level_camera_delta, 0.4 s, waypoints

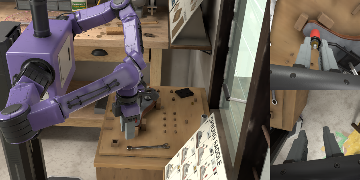R -19 756 954, 0 100 0, 36 0 -93, 34. L 4 869 1252, 0 100 0, -35 0 94, 20. Base. Camera 1793, 0 53 85, 100 -1 0

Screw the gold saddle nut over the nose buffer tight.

R501499500 L500499500500369500500 B500500500
